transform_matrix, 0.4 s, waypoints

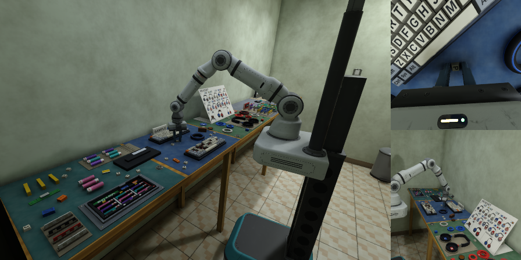R 659 90 12, -1 0 -100, -70 -71 0, 24. Base. Camera 35 1050 523, 43 -83 -36, -88 -47 3
matrix: 0.713 -0.701 -0.006 0.659 -0.701 -0.713 0.000 0.090 -0.004 0.005 -1.000 0.012; gripper: 0.024
base: 0.000 0.000 0.000

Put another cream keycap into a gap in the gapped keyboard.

matrix: 0.713 -0.701 -0.004 0.659 -0.701 -0.713 0.000 0.091 -0.003 0.003 -1.000 0.010; gripper: 0.014
